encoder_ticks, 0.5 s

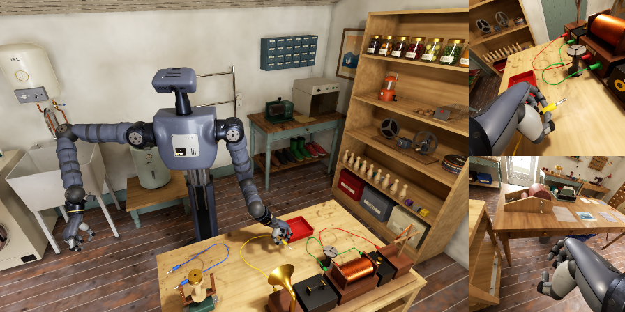R joints 3 97 -39 117 39 -18 83, 439 -400 1002, 10 35 -93, 97 -26 0, 14, tips 17 26 106, 18 67 108, 6 44 74, -10 40 66, -21 39 60. L joints -3 11 8 113 -27 -105 108, 399 430 917, 33 10 -94, 45 -89 7, 3, tips 18 -34 106, 19 -58 108, 7 -45 63, -10 -43 56, -22 -42 51. Torso joints 832. Base. Camera 1118 235 1798, -86 -1 -50, 2 100 -4
2082,3148,1605,3376,2497,1840,2996,14,17,26,106,18,67,108,6,44,74,-10,40,66,-21,39,60,2016,2172,2140,3331,1736,854,3282,3,18,-34,106,19,-58,108,7,-45,63,-10,-43,56,-22,-42,51,832,0,0,2048

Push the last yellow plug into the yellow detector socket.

2082,3147,1604,3376,2496,1841,2997,14,17,26,106,18,68,107,6,44,74,-10,41,67,-21,39,60,2159,2240,2149,3111,1819,985,3225,0,20,-47,99,21,-45,100,7,-45,62,-11,-43,56,-21,-41,51,833,0,0,2048
